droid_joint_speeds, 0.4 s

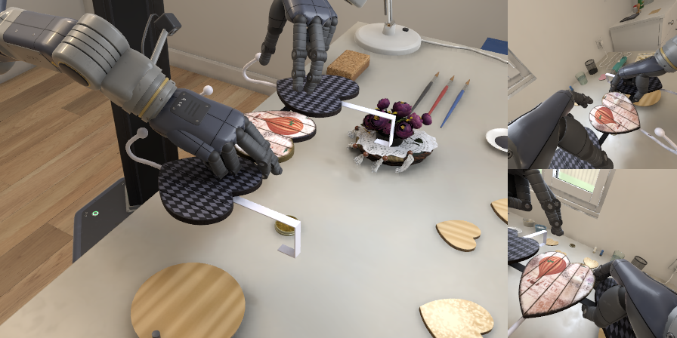R joints 1 59 -45 53 68 -53 -14, 622 118 153, -6 39 -92, 68 69 25, 41, tips 15 26 123, 22 92 128, 7 72 124, -11 42 56, -22 42 51. L joints 59 59 -68 117 40 -83 56, 511 203 230, 18 -24 -95, -97 -21 -13, 96, tips 15 13 123, 24 -106 124, 6 -107 125, -10 -41 65, -22 -40 58. Torso joints 538. Camera 1170 -1 585, -77 19 -61, 23 97 1

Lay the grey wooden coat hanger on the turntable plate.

[0.00, 0.00, 0.00, -0.01, 0.01, 0.00, -0.01, 0.73, 0.000, 0.000, 0.000, 0.003, 0.002, 0.000, 0.000, 0.000, 0.000, 0.000, 0.000, 0.000, 0.000, 0.000, 0.000, 0.37, -0.03, 0.11, 0.52, 0.25, -0.29, 0.01, 0.00, 0.000, 0.000, 0.000, 0.000, 0.000, 0.000, 0.000, 0.000, 0.000, 0.000, 0.002, 0.003, 0.000, 0.000, 0.000, 0.000]
